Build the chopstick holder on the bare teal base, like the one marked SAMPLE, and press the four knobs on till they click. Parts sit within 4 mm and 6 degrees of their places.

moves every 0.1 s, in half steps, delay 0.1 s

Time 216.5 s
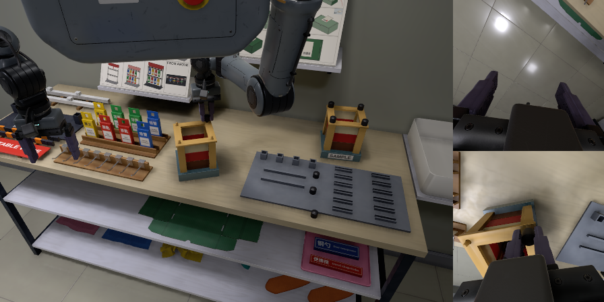C538 R481654494500600500598500520020e525590421 L388630411500600500599500512094e326522388

R500518498
R501518494
R502522490
R505526489
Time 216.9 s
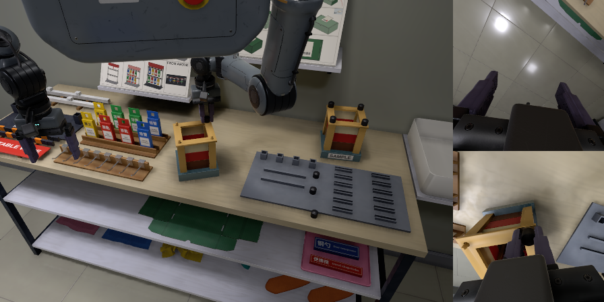C538 R481654494500600501598500520020e527590422 L388630412500600500599500512094e326522388

R505526489
R502522490
R501508494
R499498496
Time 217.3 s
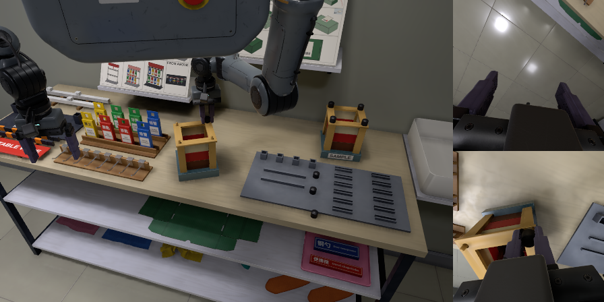C538 R481655494500600501598500520020e527590421 L388631412500600500599500512094e326522388

R498496500
R500496502
hold
hold
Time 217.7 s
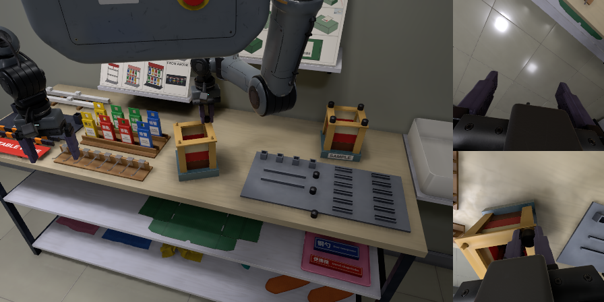C538 R481655494500600500598500520020e526590422 L388630411500600500599500512094e326522388

R500498500500500500514
hold
hold
hold
hold
